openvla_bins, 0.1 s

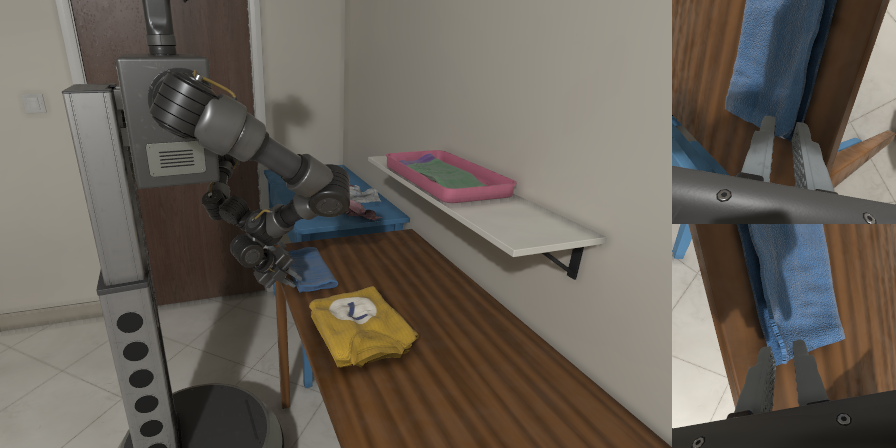R -125 169 1320, 55 47 69, 68 -73 -5, 18. L -194 86 1519, 71 64 29, -68 73 5, 18. Base. Camera 699, 1 -93 -38

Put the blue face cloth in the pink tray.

127 128 128 128 128 128 42 127 128 128 128 128 128 41 128 128 128
